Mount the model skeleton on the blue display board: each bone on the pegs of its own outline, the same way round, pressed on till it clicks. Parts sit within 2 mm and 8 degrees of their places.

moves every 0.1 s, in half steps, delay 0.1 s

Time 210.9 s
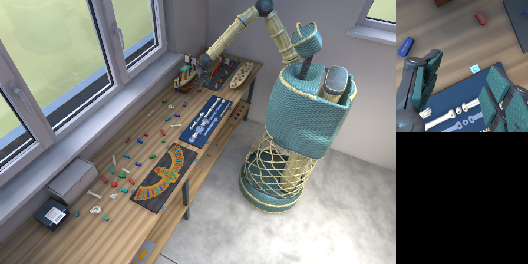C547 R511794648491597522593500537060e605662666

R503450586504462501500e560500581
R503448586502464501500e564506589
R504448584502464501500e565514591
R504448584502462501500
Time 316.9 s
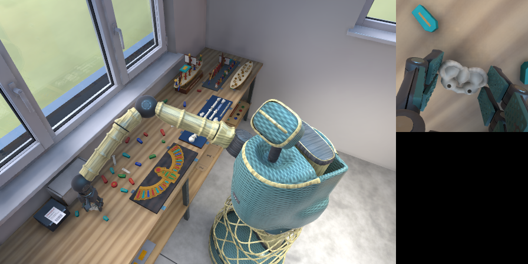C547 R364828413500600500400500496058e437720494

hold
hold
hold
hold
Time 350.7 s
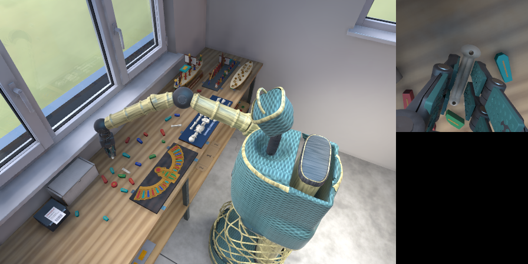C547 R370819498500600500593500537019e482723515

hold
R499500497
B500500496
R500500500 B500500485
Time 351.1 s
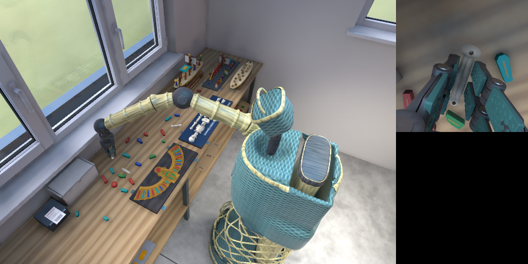C547 R369819498500600500593500537019e482723515

B500500470
R502498505 B500500456
R502498505 B500500445
B500500436
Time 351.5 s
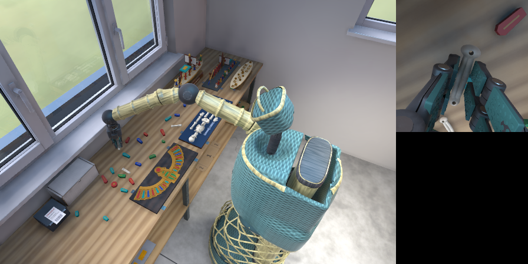C547 R378819521500600500596500528019e490723524

R502498501500502500500 B500500430
R502500501 B500500428
R502500501 B500500431
B500500437
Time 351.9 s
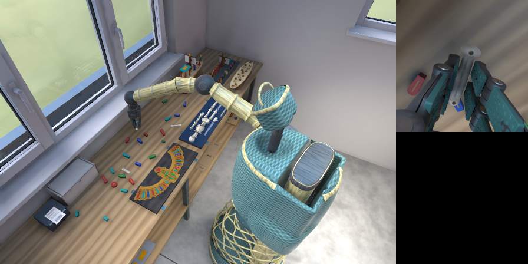C547 R403819565500600500600500506019e512723544

B500500446
R499498497 B500500458
R497500497 B500500472
B500500487
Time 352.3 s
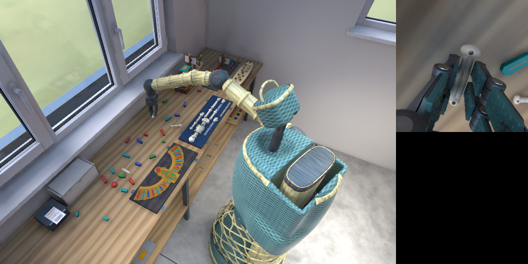C547 R425819592500600500600500491019e532723557

R496500494
hold
hold
R502500501500498500500
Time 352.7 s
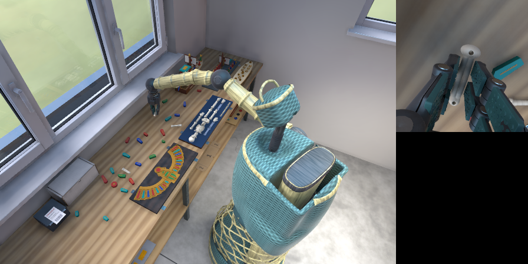C547 R427819594500600500599500490019e535723557

R500500500
hold
hold
hold
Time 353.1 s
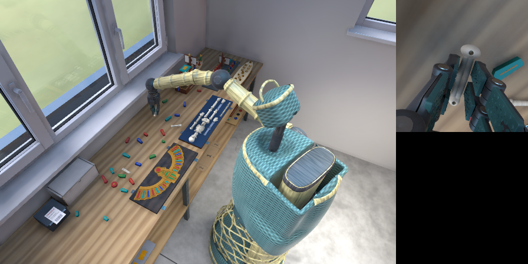C547 R427819594500600500600500491019e535723557

R518498504500488500500
R535498510500478500500
R548496515499470502500
R554498515499464502500
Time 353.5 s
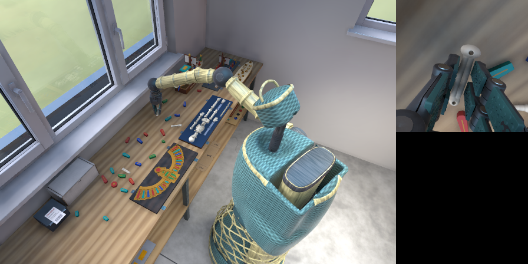C547 R432819595500600500600500502019e538720560

R558498516500462500500
R558500516501462498500
R556498516500464500500e553480536
R558500516500464500500e554484538
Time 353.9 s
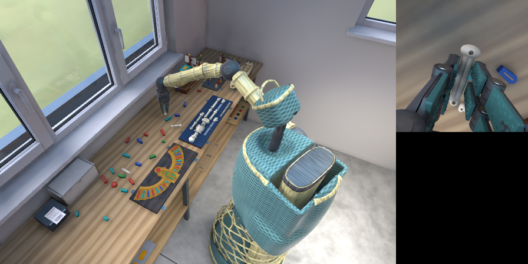C547 R444819599500600500595500530019e548713566

R560500517500462500500e554484534
R556498516500462500500e553486531
R556498516501464498500e551488529
R558500516501464498500
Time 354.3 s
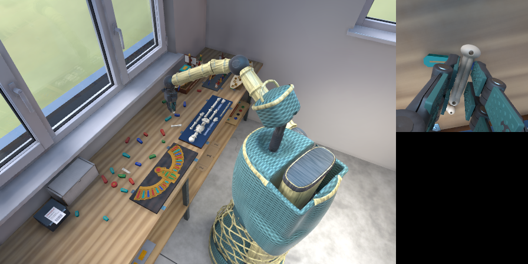C547 R456819602499600500583501556019e561709574

R558500516498462499500
R558498516498462499500
R558498516501464498500
R556500516501464498500e555498526
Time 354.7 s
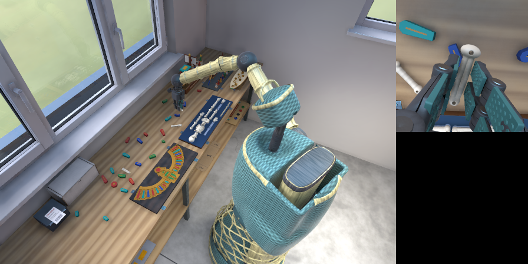C547 R469819606499600500564501577019e573707580

R556500516500462500500e558502529
R557500518500462500500e559500525
R558500516500464500500e558500523
R557500514500464500500e556502522
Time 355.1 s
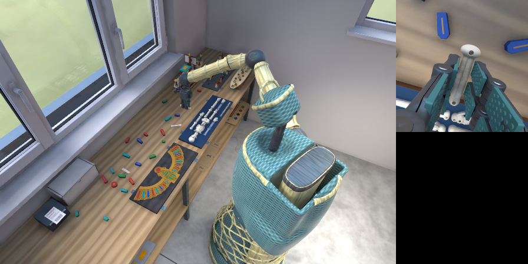C547 R482819609500600500540500592019e585706585

R556498516501462498500e557502520
R557498518501462498500
R558500516500464500500
R556500516500464500500
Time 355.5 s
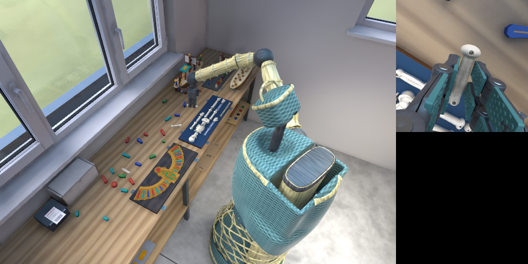C547 R494819613500600500513500599019e598707590

R556500516500462500500
R556500516501462498500e562510516
R558498516501464498500
R558500516500464500500
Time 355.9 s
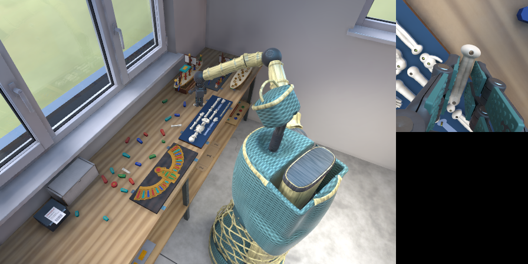C547 R507819616500600500485500599019e611708593

R556498516500462500500
R556500516501462498500
R556500516501464498500e559514508
R558500516500464500500
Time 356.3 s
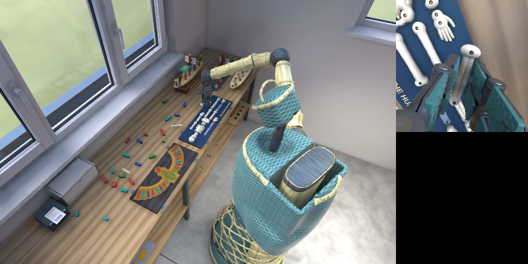C547 R519819620500600500458500591019e624709595

R558500516500462500500
R558500516500462500500
R556498516501464498500
R556498516501464498500e557518501
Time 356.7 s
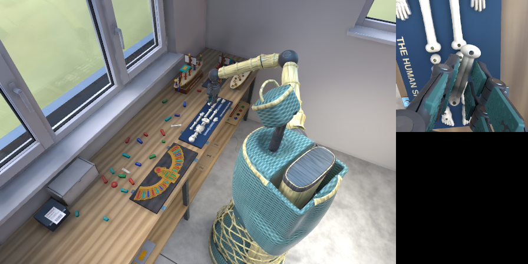C547 R532819623499600500434499575019e638713596

R552504514500464500500
R547512512500464500500
R533520510501468498500
R520524505501476498500
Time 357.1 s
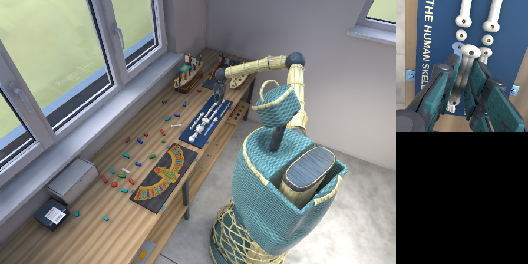C547 R543821627499600500416499554019e649717596

R508522501500486500500
R504516499
R500508500500500500500
hold
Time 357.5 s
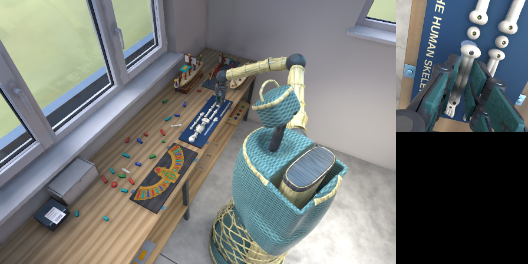C547 R545825627500600500412500547019e651719597

hold
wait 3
R499498497
R497498497
hold
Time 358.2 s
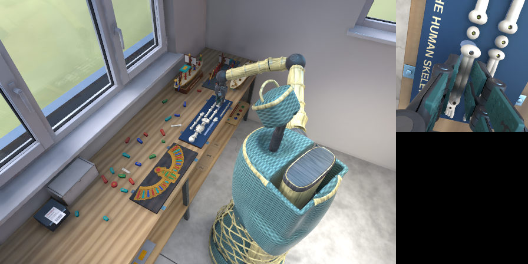C547 R545825627500600500412500547019e651719597

hold
hold
R501510498
R500520500500498500500
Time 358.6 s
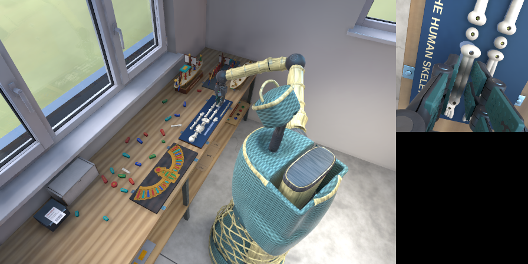C547 R544825627500600500412500547019e650719597

R500522500e498514506
R500518500e498514506
R501514498
R501508498
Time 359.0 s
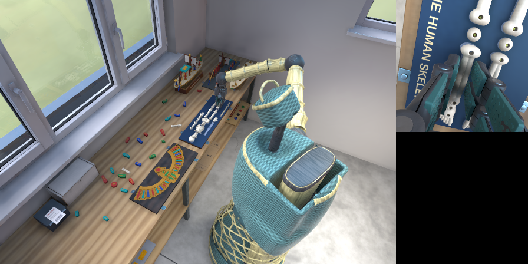C547 R544830627500600500411500546019e650721598

R500508500
R500508500
R498508499
R499504497
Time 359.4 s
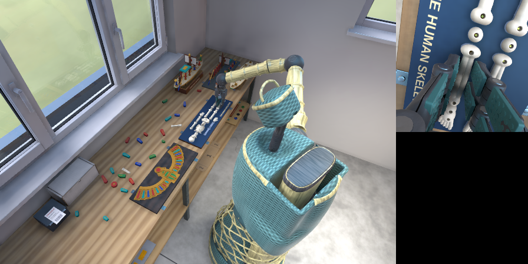C547 R545832627500600500411500546019e649722598

R499502497
hold
hold
hold
R501500498500500500510
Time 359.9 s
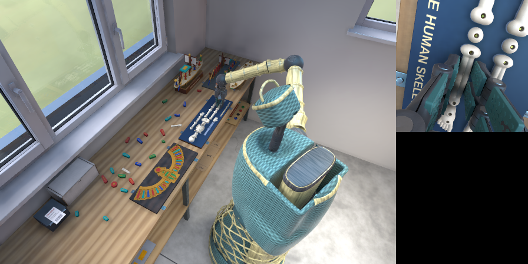C547 R544832627500600500411500546019e649722598

R501500498500500500505
hold
R498498499
hold
hold
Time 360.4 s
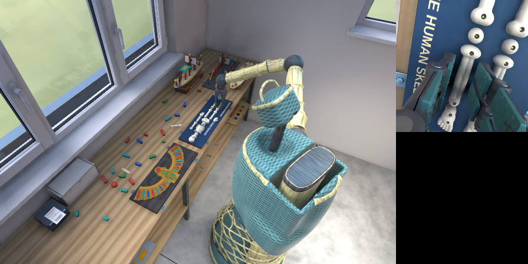C547 R544832627500600500411500546029e649722598

hold
hold
R500488500
R500468500
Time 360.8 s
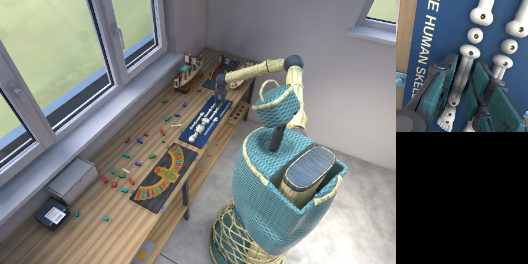C547 R544832627500600500411500546024e649722598

R501462498
R501476498
R500492500
hold
